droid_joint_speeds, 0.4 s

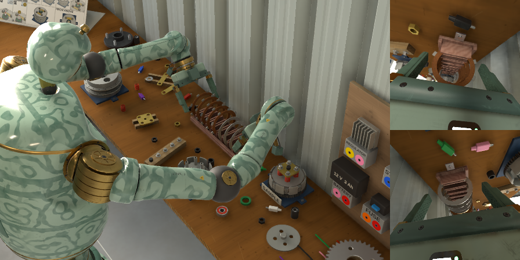R joints 75 24 -55 60 -125 101 86, 623 -134 88, 0 52 -86, -100 0 0, 110. L joints 69 23 -47 55 119 -99 -43, 626 142 61, 0 -64 -77, 100 0 1, 110. Torso joints 286. Base. Camera -287 -1234 1363, 41 64 -65, 82 -57 -4

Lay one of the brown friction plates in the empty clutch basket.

[0.00, 0.00, 0.00, 0.00, 0.00, 0.00, 0.00, 0.00, 0.00, 0.00, 0.00, 0.01, 0.00, 0.00, 0.01, 0.22, 0.000, 0.000, 0.000, 0.000]
